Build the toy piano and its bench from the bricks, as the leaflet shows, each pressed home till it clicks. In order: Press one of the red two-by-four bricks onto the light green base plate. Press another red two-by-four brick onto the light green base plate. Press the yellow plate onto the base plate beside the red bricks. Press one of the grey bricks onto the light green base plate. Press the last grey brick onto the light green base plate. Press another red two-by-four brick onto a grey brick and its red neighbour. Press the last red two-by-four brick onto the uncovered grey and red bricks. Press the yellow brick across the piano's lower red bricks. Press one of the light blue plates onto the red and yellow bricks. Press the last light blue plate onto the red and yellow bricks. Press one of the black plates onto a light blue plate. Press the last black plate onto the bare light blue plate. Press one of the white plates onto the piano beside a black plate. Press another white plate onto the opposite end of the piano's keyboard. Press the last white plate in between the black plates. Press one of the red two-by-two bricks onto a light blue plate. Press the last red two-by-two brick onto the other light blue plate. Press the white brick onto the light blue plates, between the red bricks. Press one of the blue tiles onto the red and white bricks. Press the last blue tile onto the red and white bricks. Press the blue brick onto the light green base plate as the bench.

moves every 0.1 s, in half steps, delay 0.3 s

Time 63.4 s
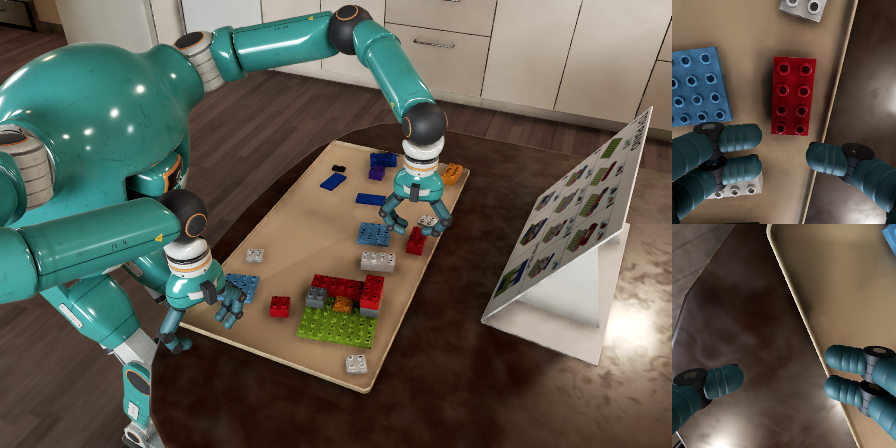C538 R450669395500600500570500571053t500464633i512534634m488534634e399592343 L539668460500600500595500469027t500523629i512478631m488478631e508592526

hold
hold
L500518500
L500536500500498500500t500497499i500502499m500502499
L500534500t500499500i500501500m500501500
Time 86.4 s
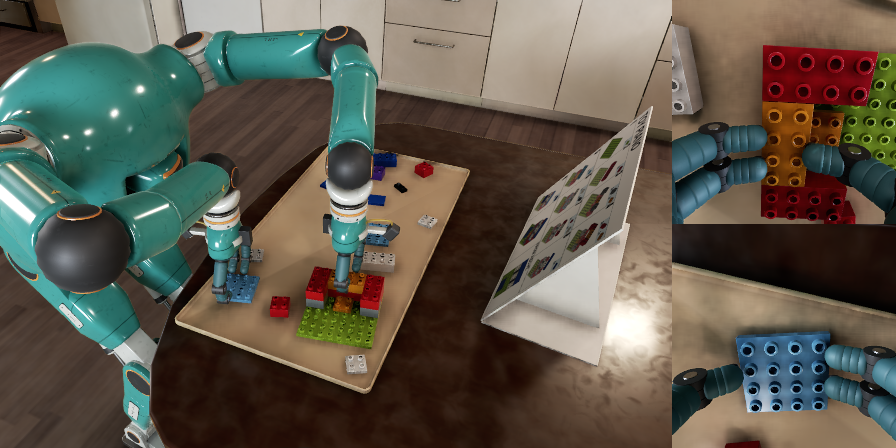C538 R454677430500600500513500599053t500464633i512534634m488534634e435596361 L506669426499600501480500402023t500521628i512480629m488481629e503594499

L509480523i500499501
L517486544500498500500m500498501
L523498564i500499501
L529508577500496500500
L531512583e511492579
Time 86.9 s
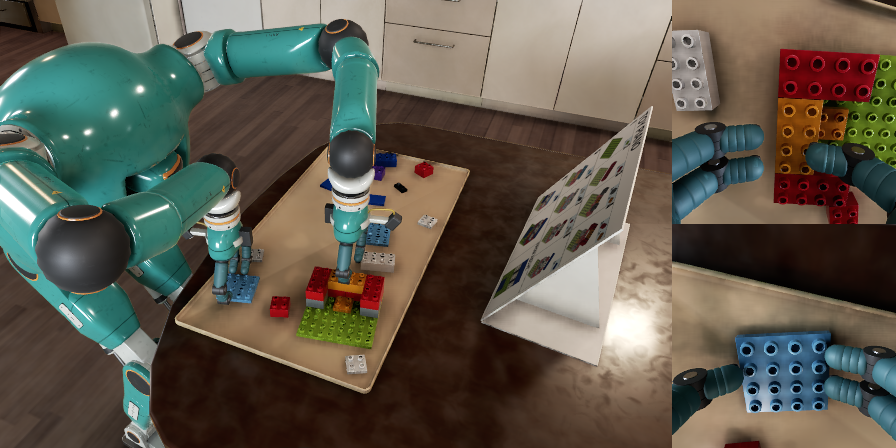C538 R454677430500600500513500599053t500464633i512534634m488534634e435596361 L508665431500600500480500402026t500523629i512479630m488479630e504591505

L532512585500496500500i500499500
L532512585
L529514581500498500500
L526512570500498500500
L523508558502498500500
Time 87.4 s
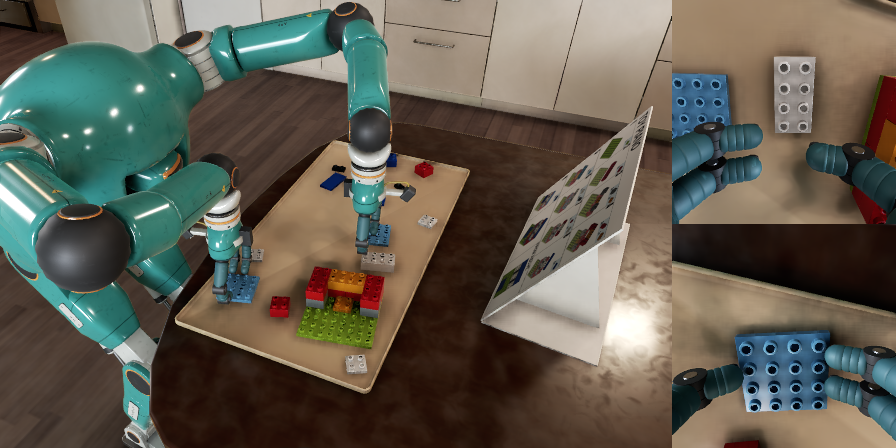C538 R454677430500600500513500599053t500464633i512534634m488534634e435596362 L516667454500600500483500401027t500523629i512478631m488478630e507591526

L517506544502498500500
L512504531
L506504515
hold
L500500500
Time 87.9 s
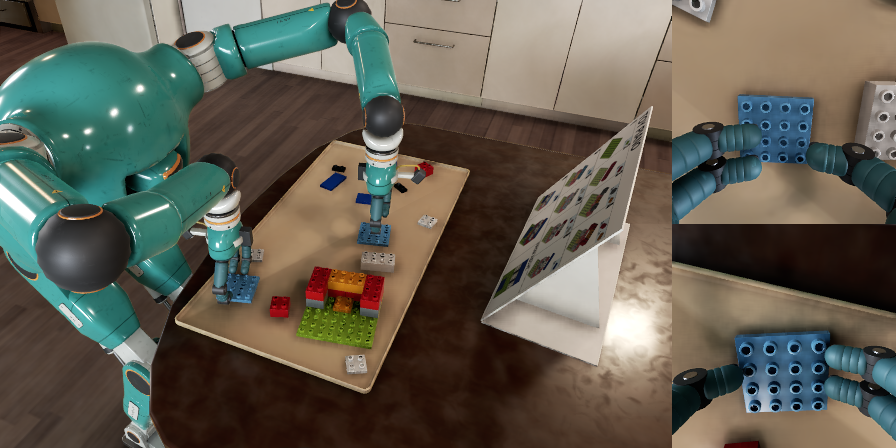C538 R454677430500600500513500599053t500464633i512534634m488534634e435596362 L522670468500600500485500401027t500523629i512478630m488478630e506592539

hold
L500500500t500505500i500496500m500496500
L500506500t500512502i500488503m500487503
L500514498t500512504m500488504
L500518498
L498518500i500496501
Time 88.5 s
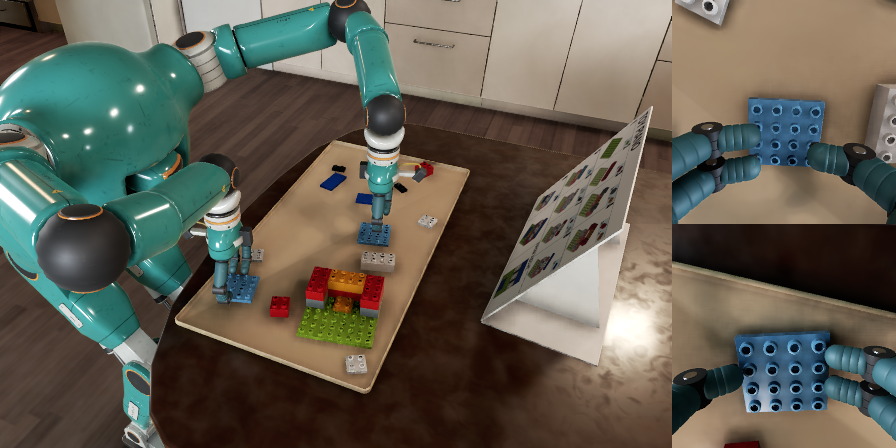C538 R454677430500600500513500599053t500464633i512534634m488534634e435596362 L522670469500600500485500401035t500527629i512474631m488475631e506592540

L498516500
L500516500
L502516500
L500516500e500498498
L500510500500498500500e500498498
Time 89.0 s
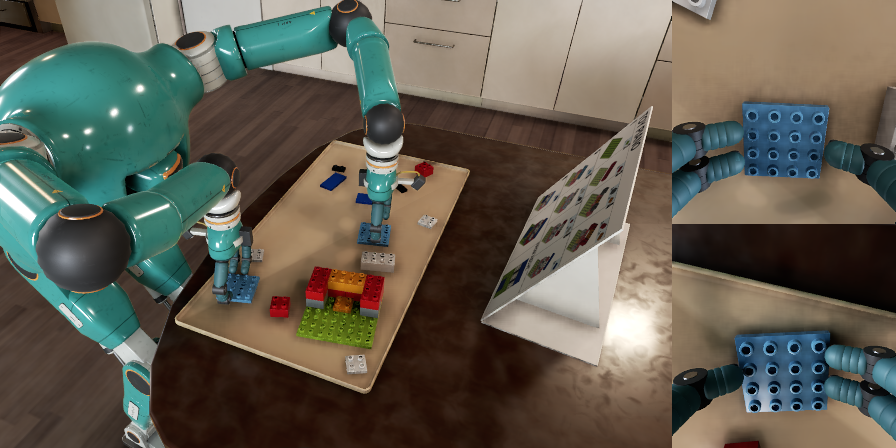C538 R454677430500600500513500599053t500464633i512534634m488534634e435596362 L522675469500600500485500401052t500535633i512466634m488466634e507594539

hold
hold
L500500500t500495497i500504497m500504497
L500502500i500505497
L500504500m500504497
L500506500t500501500i500501500m500500501
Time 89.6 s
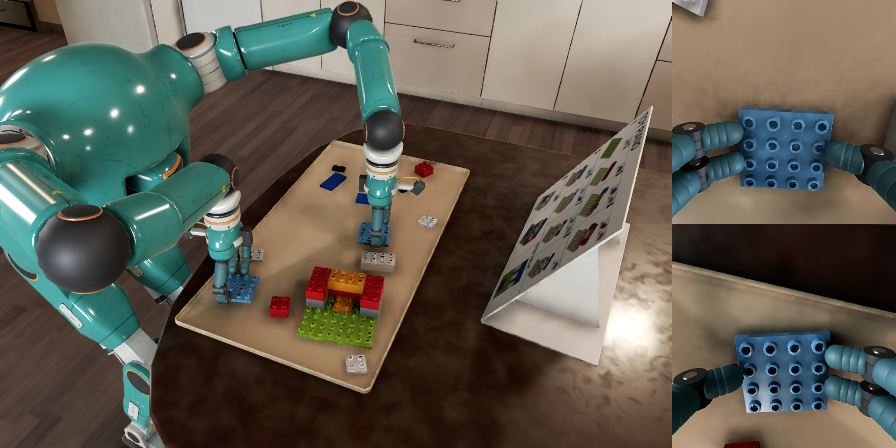C538 R454677430500600500513500599053t500464633i512534634m488534634e435596362 L522677469500600500486500401052t500535633i512466634m488466634e507595538

L500504500t500498500i500503500m500502500
L500500500t500495499i500505499m500504499
L500494500
L500486496t500493498m500505498
L496474482i500506498
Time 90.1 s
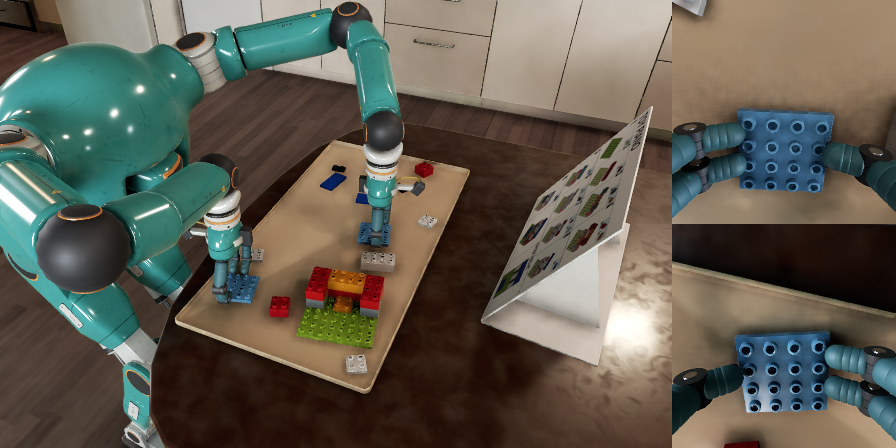C538 R454677430500600500513500599053t500464633i512534634m488534634e435596362 L522678469500600500486500401049t500533631i512468632m488468632e507595538

L494466466500502500500
L491462441
L489464419500504500500
L488468407e499488416
L485472401500504500500e494490406
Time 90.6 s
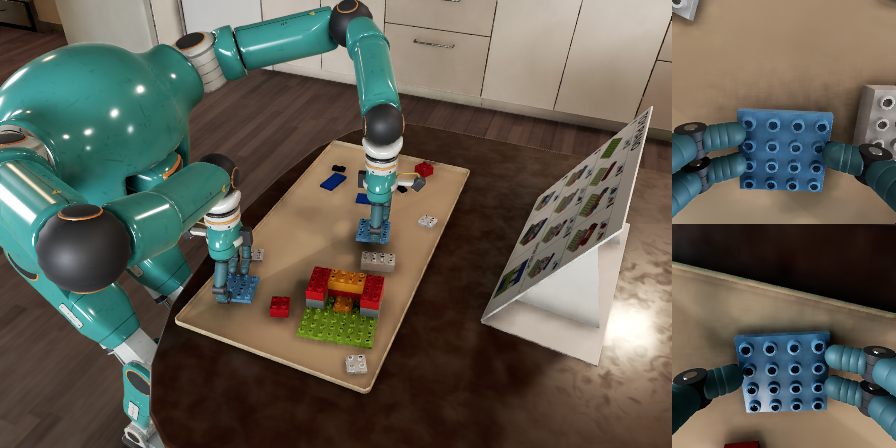C538 R454677430500600500513500599053t500464633i512534634m488534634e435596362 L521670461500600500485500401048t500533631i512468632m488468632e507592533

L487474399
L485480401500504500500
L488488409
L489496421498502500500
L492502443498502498500
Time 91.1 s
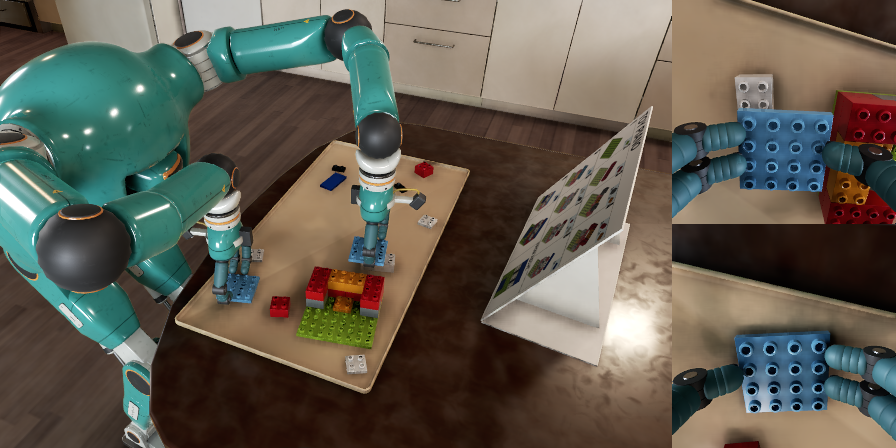C538 R454677430500600500513500599053t500464633i512534634m488534634e435596362 L517663437500600501482501402048t500533631i512468632m488468632e506591512

L494506462
L498504480
hold
hold
hold
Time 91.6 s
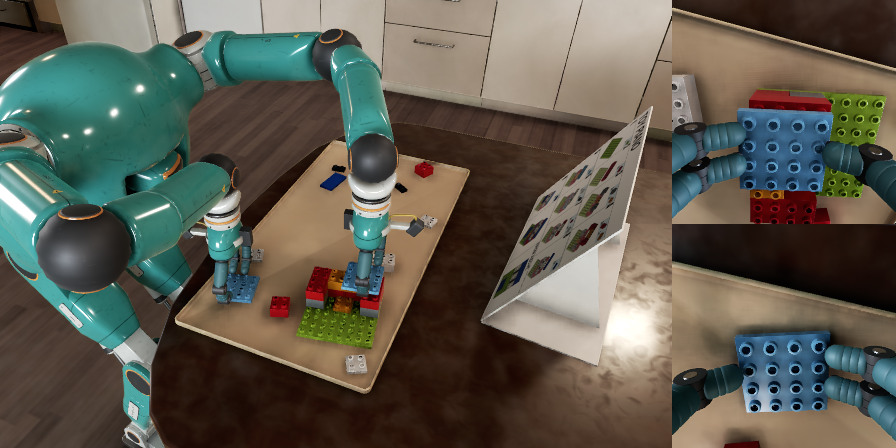C538 R454677430500600500513500599053t500464633i512534634m488534634e435596362 L515663420500600500480500402048t500533631i512468632m488468632e501594493

L502506500498500500500
L502510500496502498500
L500510500
L500508500500500500500
L500506500
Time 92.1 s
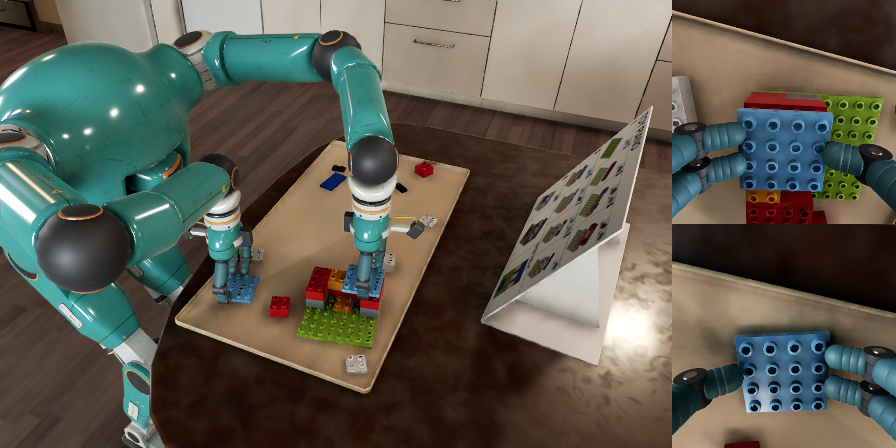C538 R454677430500600500513500599053t500464633i512534634m488534634e435596362 L515664420501600498479499402048t500533631i512468632m488468632e501595494

L500506500
hold
hold
L500516500498500500500t500491497i500507497m500507498
L500528500494500501500t500485495i500512496m500511497
L500534502494500503500t500483493i500515495m500514496
